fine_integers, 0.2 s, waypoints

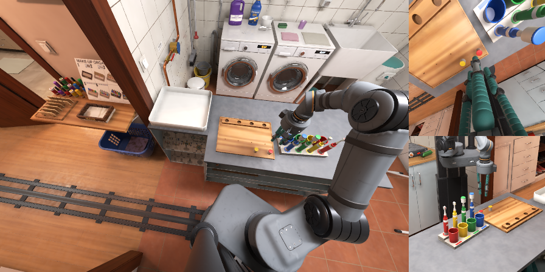R 527 80 169, 0 -1 -100, 59 -81 1, 36. Base. Camera -6 207 839, 41 29 -87, 57 -82 0
52700,7971,16934,29802,9737,34,3606,0,0,0

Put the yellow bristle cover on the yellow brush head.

50548,11039,12625,29630,10478,4,3599,-2,-4,-4
